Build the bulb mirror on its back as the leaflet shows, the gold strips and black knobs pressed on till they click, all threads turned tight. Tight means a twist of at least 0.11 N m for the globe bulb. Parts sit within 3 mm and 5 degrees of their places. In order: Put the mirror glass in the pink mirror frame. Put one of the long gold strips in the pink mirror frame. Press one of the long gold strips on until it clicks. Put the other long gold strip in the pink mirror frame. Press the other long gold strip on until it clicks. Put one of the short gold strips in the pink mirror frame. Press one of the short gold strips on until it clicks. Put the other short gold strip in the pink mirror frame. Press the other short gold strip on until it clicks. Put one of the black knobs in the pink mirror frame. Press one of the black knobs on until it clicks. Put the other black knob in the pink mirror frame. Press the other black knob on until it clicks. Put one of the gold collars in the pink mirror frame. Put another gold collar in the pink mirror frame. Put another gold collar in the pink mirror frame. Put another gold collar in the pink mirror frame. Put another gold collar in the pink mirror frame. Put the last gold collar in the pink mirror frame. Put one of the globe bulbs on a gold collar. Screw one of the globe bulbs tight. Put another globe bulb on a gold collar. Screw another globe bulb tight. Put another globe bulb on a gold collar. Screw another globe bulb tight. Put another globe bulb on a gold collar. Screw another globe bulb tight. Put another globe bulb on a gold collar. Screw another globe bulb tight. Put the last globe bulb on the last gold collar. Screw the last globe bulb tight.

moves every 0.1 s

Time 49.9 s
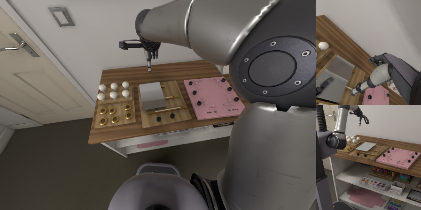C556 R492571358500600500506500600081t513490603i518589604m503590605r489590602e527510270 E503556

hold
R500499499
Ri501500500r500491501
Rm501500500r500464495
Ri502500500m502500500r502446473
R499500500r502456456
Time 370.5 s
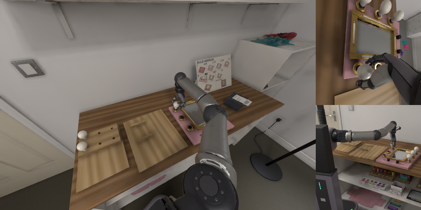C543 R534625390454588509583546469050t512508605i520570605m505570606r492534555e558579322 E460543

R499499504501425500500
R498499504500424500500r500500501e501499499
R497499504500423500500e500501500
R496499503500423500500e501501499
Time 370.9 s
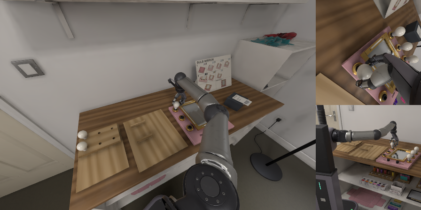C543 R534625391462588471578547541050t512508605i520570605m505570606r492534555e558578321 E460543

R495499502500423500500e501501499
R495499500501423500500e502502500
R494499499501423500500
R494499498500423500500
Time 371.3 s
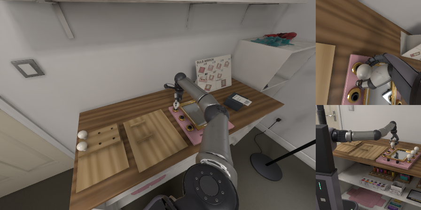C543 R533625391497588453519547586050t512508605i520570605m505570606r492534556e559579321 E460543

R495499498500423500500
R495499497500423500500
R496499496501422500500
R497499495501422501500e500502500
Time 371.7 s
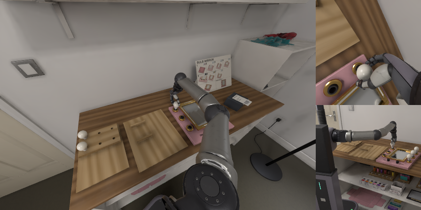C543 R533625390534588467447547570050t512508605i520570605m505570606r492534556e559578321 E460543

R498498494500423501500e499503500
R499499494500423500500e498503501
R499499494500423500500e498501500
R500499494500423500500e498501500
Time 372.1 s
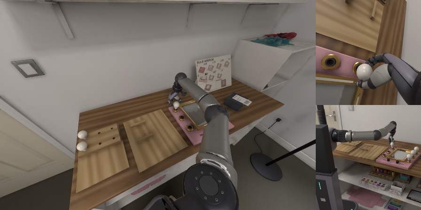C543 R533625390547588504412547505050t512508605i520570605m505570606r492534556e559579321 E460543

R501499495500428501500t500508500i499495500m500495500e497502501
R502499496500437501500t500510500
R501499497500454501500t500504500i500495500m500495500
Rt500498500i500499500
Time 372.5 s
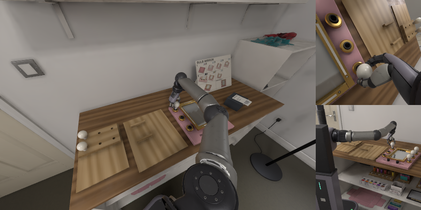C543 R533625390532589534431546445041t513513605i520567605m505567606r492534556e558579321 E460543

R499499499500502500500t500505499i500497500m500497499r500500499
R498499501500533499500t500514498i499494499m500495498r500500497
R498499502500557499500t501519497i499492499m500493498
R497499504500570499500m500492498
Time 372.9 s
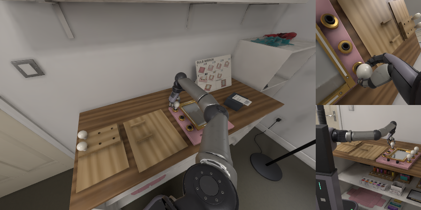C543 R533625390539588526421546460039t512514604i520566605m505566605r492534553e558579321 E460543

R498499504501574500500t502518496i499491498m500491498r500500498
R499500505501576500500r500500498e502502498
R500499505501576500500r500500498e502502498
R501499504500577500500e500502500
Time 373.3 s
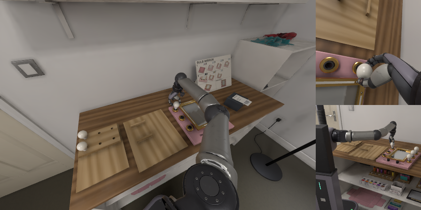C543 R533625390546588489418547533039t512514604i520566605m505566605r492534551e559579321 E460543

R501499504500577500500i499491499r500500498
R502499503500577500500
R503499503501576500500
R504499502501576500500t503518497r500501498
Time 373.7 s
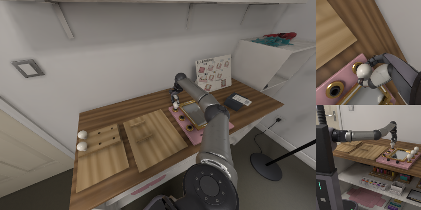C543 R533626390522588458471547583039t512514604i520565605m505565605r492534549e559578321 E460543

R505499501501577499500e498502501
R505499499500577499500e498504500
R504499498500577500500
R504499497500577500500r500501499
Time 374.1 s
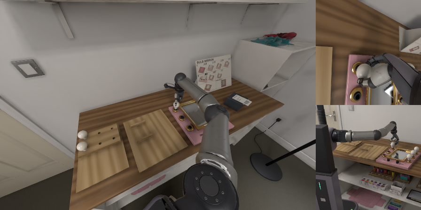C543 R533626391483588456544547576039t512514605i520565605m505565605r492535548e559579321 E460543

R504499496500577499500
R503499495500577499500
R502499495500576499500
R501499494500576500500e498503501
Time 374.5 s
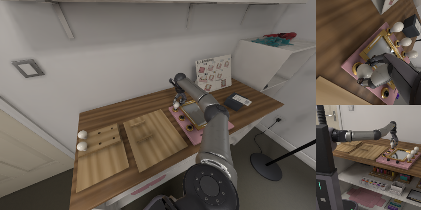C542 R534626390456588484587547516039t512514605i520565605m505565605r492536547e558578321 E460543

R500499494500571500500t502509499i500496500m500496500e498505501
R499499495500563500500t501500500i500499500m500499500
R499499496499547499500t500498500i500501500m500501500
R499499497499528500500t500497500i500503500m500502500
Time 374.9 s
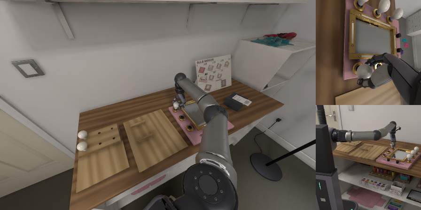C543 R534626390457588518576546455042t511512605i520566605m505566605r492536547e558580321 E460543

Rt501497500i500504500m500504500
Rt501496500i500504500m500504500r500499502
Rr500499504
Rt500498500m500501500r500498505
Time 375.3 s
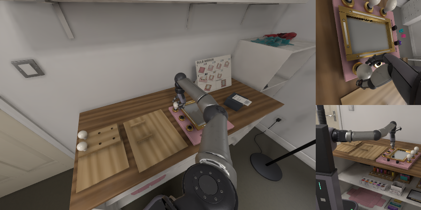C543 R534626390459588522570546446050t512508605i520570605m505570605r492535549e558580321 E460543

R499500500500496500500r500499505
R500500501500476500500r500499505
R500499503501453500500t500501500
R500499504501435500500
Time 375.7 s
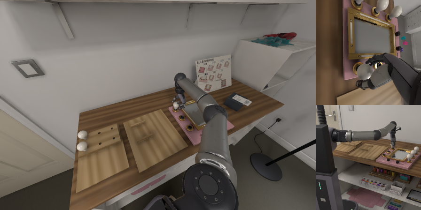C543 R534626390455588513580547462051t512507605i520571605m505571605r492533555e558579321 E460543

R500499504500427500500e501500499
R498499504500424500500e500502500
R497499504500423500500
R496499503500422500500
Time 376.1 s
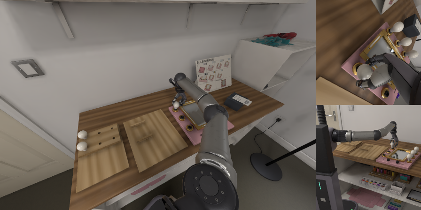C543 R534626391460588475582547534050t512508605i520571605m505571605r492533555e558579321 E460543

R496499502500422500500
R495499501501423500500
R495499500501423500500
R494499499501423500500e501502500
